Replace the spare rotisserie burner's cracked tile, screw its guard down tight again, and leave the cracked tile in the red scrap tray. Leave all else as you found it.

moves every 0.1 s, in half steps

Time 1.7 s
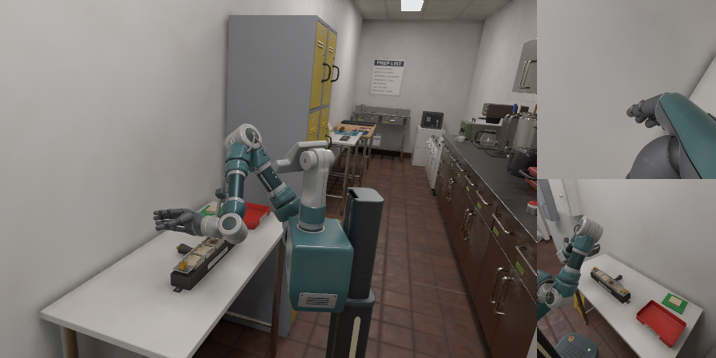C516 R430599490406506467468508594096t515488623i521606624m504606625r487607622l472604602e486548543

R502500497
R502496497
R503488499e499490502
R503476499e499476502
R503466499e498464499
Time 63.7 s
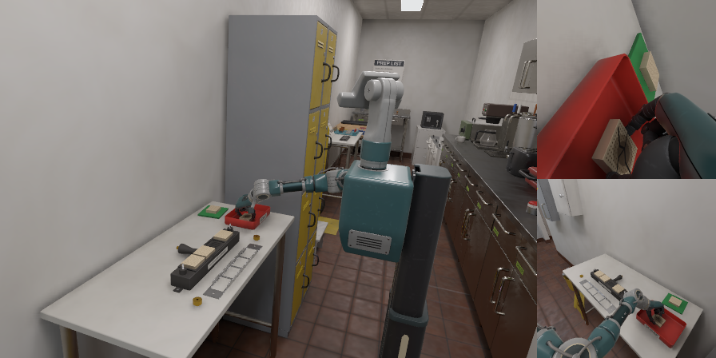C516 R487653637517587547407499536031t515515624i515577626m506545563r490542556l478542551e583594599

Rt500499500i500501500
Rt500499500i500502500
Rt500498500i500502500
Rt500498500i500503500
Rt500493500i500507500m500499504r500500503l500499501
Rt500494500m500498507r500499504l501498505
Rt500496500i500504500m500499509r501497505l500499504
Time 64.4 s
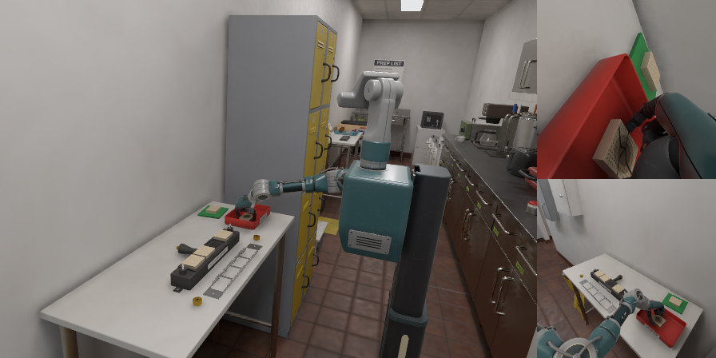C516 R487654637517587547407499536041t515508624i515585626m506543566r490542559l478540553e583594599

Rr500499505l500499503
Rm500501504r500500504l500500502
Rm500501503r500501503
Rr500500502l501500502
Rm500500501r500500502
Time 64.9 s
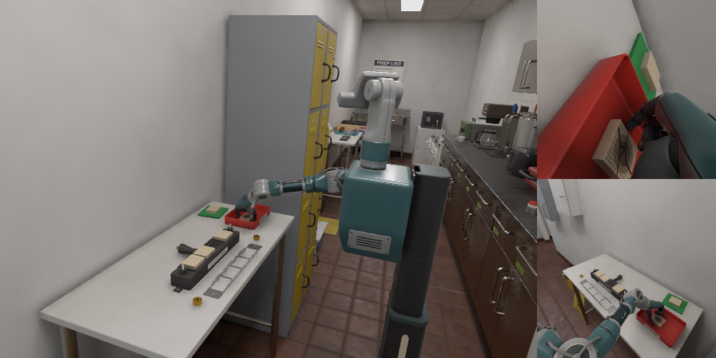C516 R487654637517587547407499536043t515507624i515586626m506544574r490541565l479540557e583594599

Rl500500502
R501484496
R501458496
R494430501
R480412508
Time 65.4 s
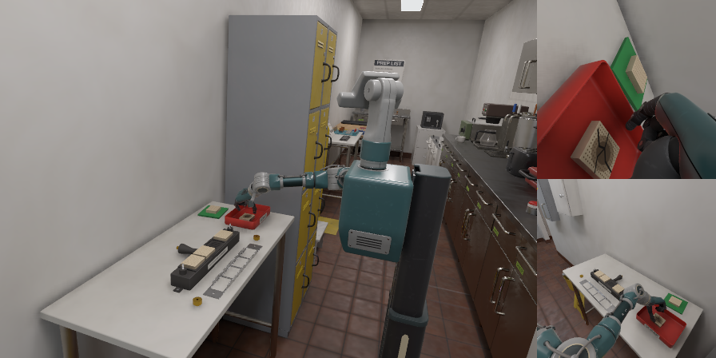C516 R486644637517587547407499536043t515507624i515586626m506544574r490541566l478540559e583592600

R456426518500496500500l501499501
R425462530500494500500e422500491
R404494540500492500500
R396502543500492500500
R404504540500492500500
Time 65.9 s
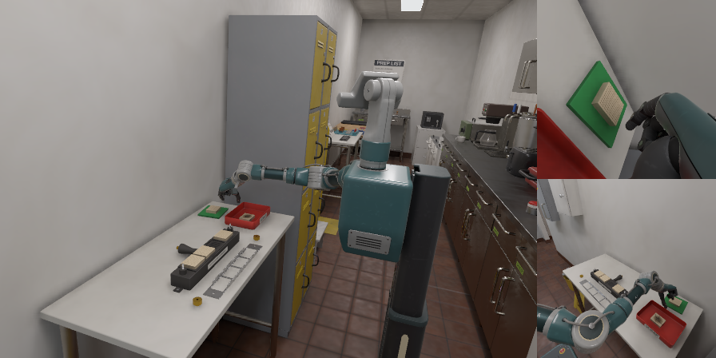C516 R464637647515587547405500530043t515507624i515586626m506544574r490541566l479539560e563592596

R416502534502492500500
R428500533504492501500
R442500525502494502500
R456500518502496502500
R476500508
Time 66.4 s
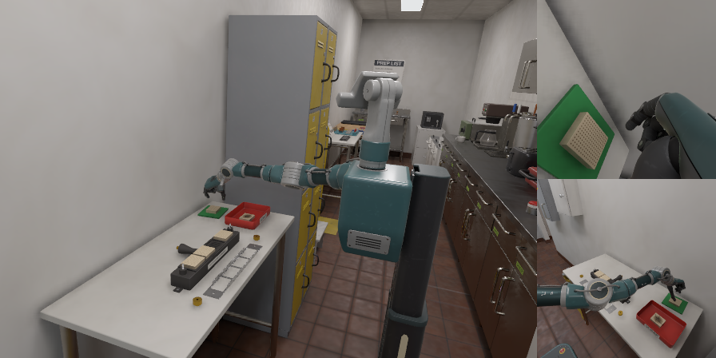C516 R447638655512587548403499526043t515507624i515586626m506544574r490541566l479539560e536587583

hold
hold
hold
R505498495
hold
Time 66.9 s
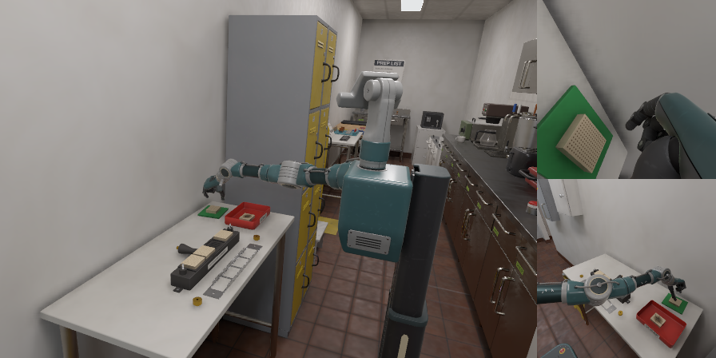C516 R446638655512587548403499526043t515507624i515586626m506544574r490541566l479539560e532585580

R502502492
R500516492500498500500
R500526488e450482454
R503518486e470488468
R506506489502500498500
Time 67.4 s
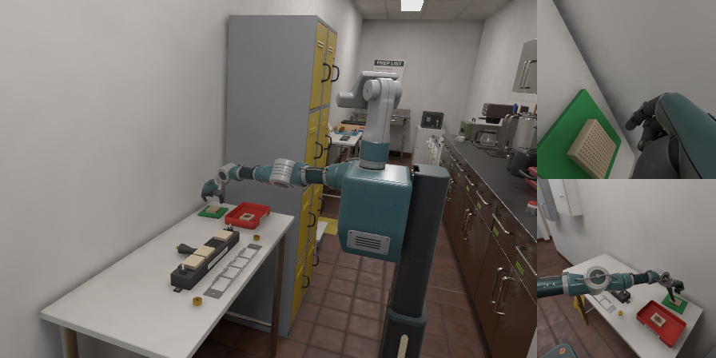C516 R445643654511587548403499525043t515507624i515586626m506544574r490541566l479539560e525582574

hold
hold
hold
hold
hold
Re495496493
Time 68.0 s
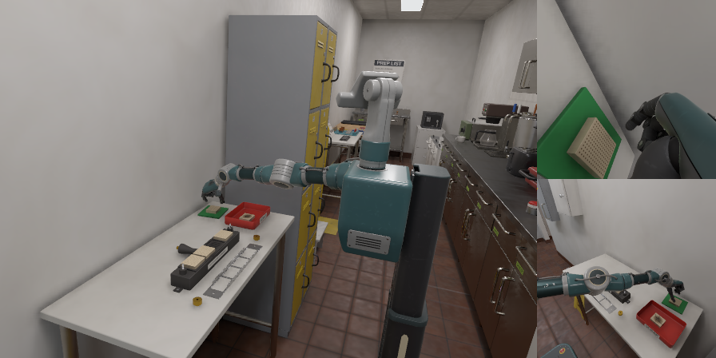C516 R445643654512586549403499525043t515507624i515586626m506544574r490541566l479539560e525583574

R507496493 B501500500
hold
R508496491 B502500500
hold
hold
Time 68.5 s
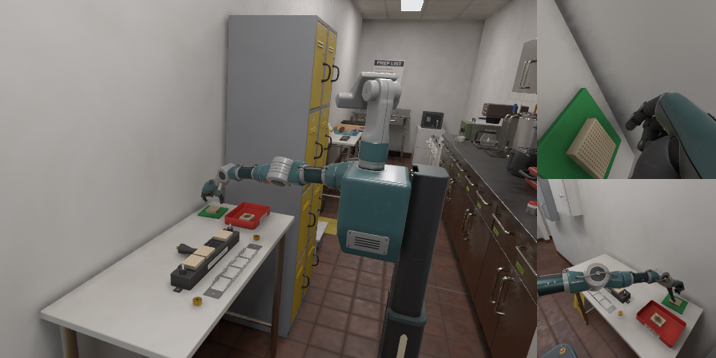C516 R445643654512586549403499525043t515507624i515586626m506544574r490541566l479539560e522581572

hold
hold
hold
hold
R505498493
hold
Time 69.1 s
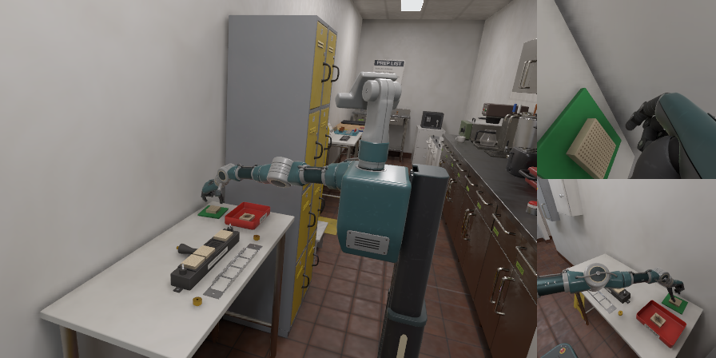C516 R445643654512586549403499525043t515507624i515586626m506544574r490541566l479539560e522581572

R507496495e540540534
R514496491e574570557
R531498488
R534498482
R531496478
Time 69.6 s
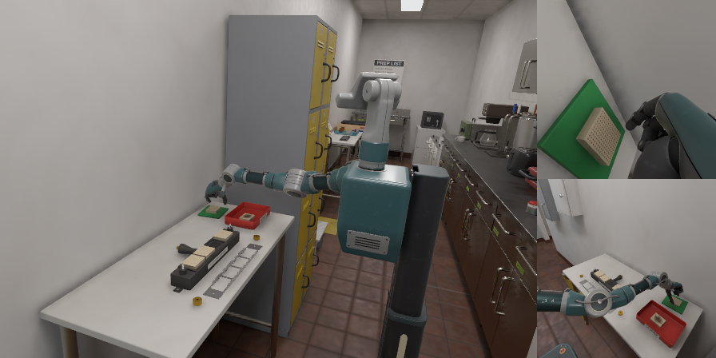C516 R450643653512586549403499525043t515507624i515586626m506544574r490541566l479539560e539594583

R529496477
R522498484
hold
hold
hold
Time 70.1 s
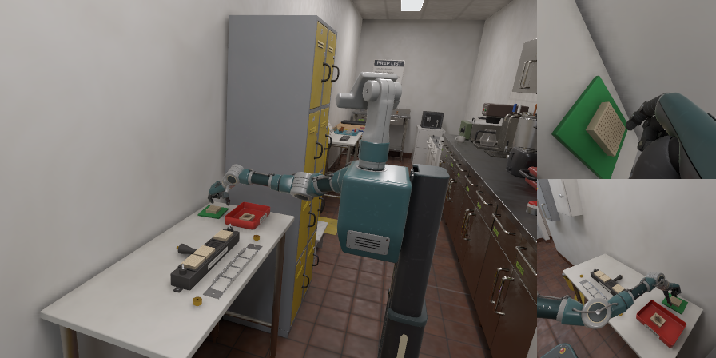C516 R454643651512586549403499525043t515507624i515586626m506544574r490541566l479539560e546598587

hold
hold
R505496497
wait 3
B501500500
B507500500
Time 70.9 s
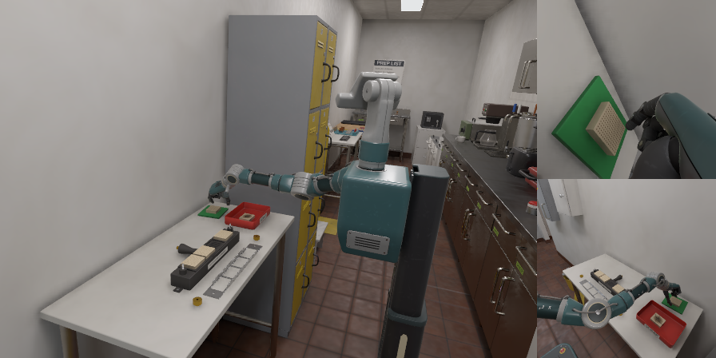C516 R454643651512586549403499525043t515507624i515586626m506544574r490541566l479539560e547598587

B517500500
B524500500
B522500500
B512500500
hold
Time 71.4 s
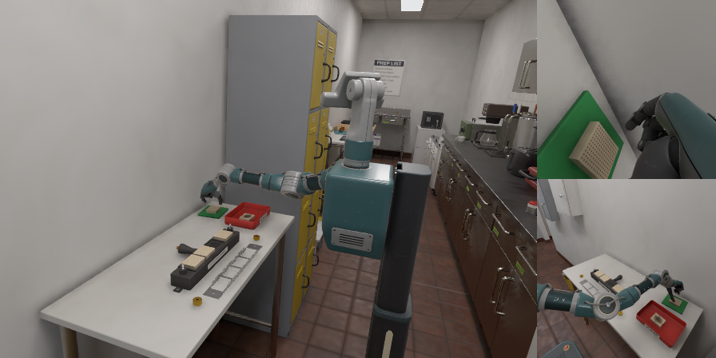C516 R444644654512587549403500525043t515507624i515586626m506544574r490541566l479539560e538598590

hold
hold
hold
hold
hold
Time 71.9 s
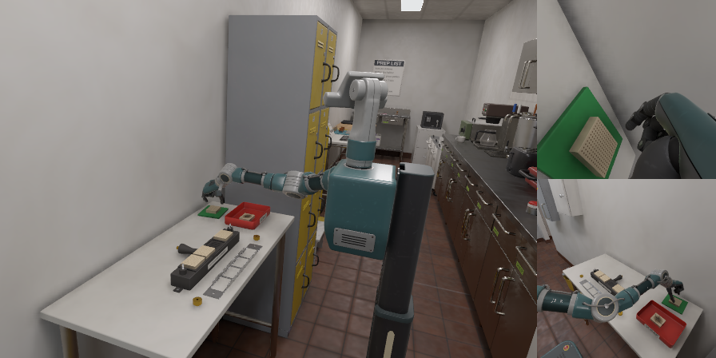C516 R446643654512586549403499525043t515507624i515586626m506544574r490541566l479539560e539598590

R503496496
hold
hold
hold
R498512498
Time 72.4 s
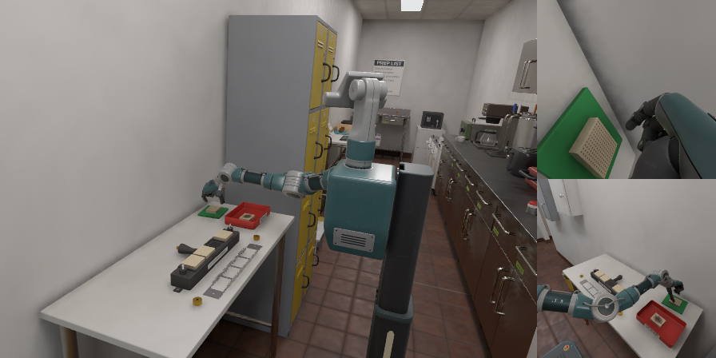C516 R446643654512586549403499525043t515507624i515586626m506544574r490541566l479539560e539598590

R498526498
R498532498
R500526498
R501522496500498502500
R503518494
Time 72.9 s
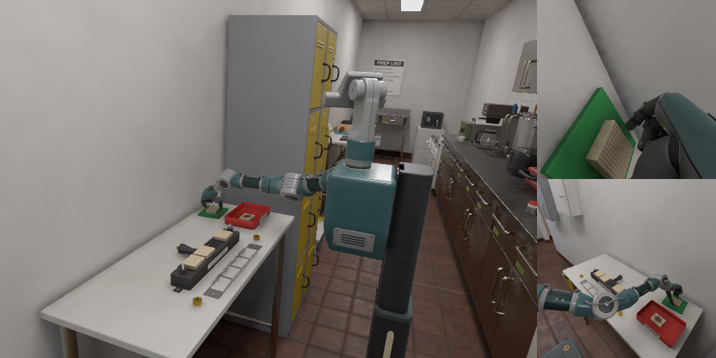C516 R445651654511587549403499524043t515507624i515586626m506544574r490541566l479539560e536600588

R505510497
hold
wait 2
Rt500504500i500496500
hold
Rt500504500i500496500
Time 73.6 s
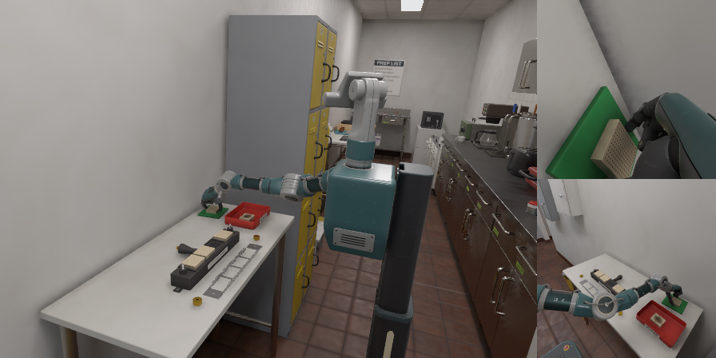C516 R445652654511587549403498524038t515510624i515583626m506544574r490541566l479539560e536600588

Rt500504500i500495500
hold
Rt500503500i500495500
Rt500503500i500495500
Rt500504500i500499500
Rt501505499i501494499l500500499
Rt501512499i501488498m500500497r500500497l500500498
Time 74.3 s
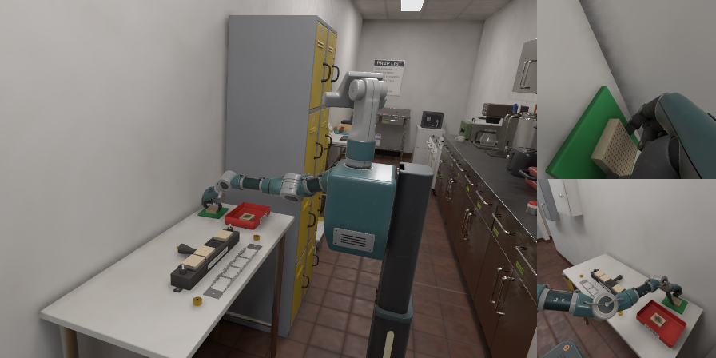C516 R445652654511587549403498524031t515514624i515578625m506544574r490541566l479539559e536600588

Rt502517498i502482497l501500497
Rt501517498m500500497r500500497
R503484496t501518497i502481497m500500497r500500497l501501497
R501458496m500500497r500500497
R502428490m500500497r500500497l500500498
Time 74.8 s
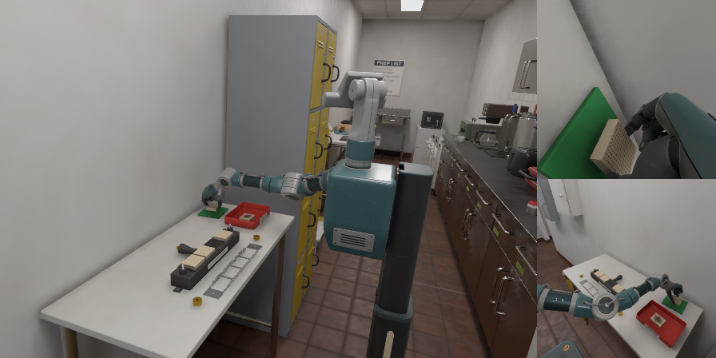C516 R445647654511587549403499524030t515515624i516576626m506544569r490541561l479540555e537599588

R504406478500502500500m500500497r500500497l500500498
R509414453
R512442419500504500500t501518497m500500497r500501497l500501498
R514474397500504500500
R516488387m500500497l500501498
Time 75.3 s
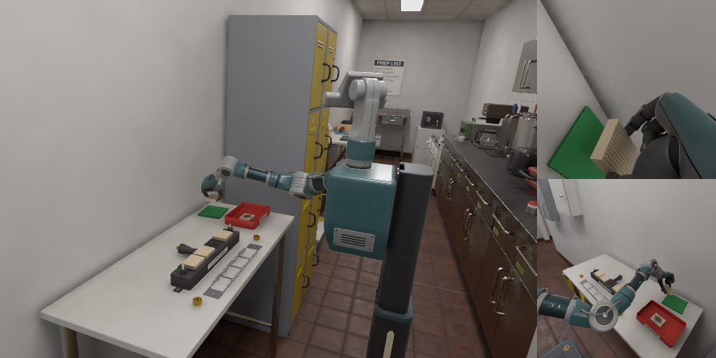C516 R448631637511587549403498526030t515515624i516576626m506544565r490541557l479540552e545600593

R516494385498504500500e522516502
R516496385498504500500m500501498r499501499l500501499
R514498385498504500500
R515498383498504500500
R514496385498504500500
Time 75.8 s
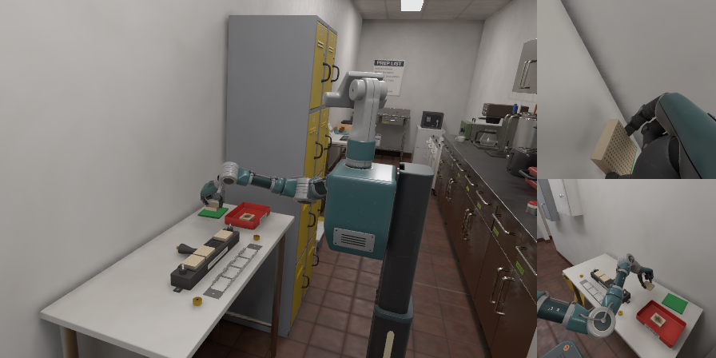C516 R452630607513587547404498529031t515515624i516576626m506545562r490542556l478541551e549605592

R516496385500504500500
R517496383500504500500
R515498383498504500500
R514496385498504500500
R515496383498504500500e464518466
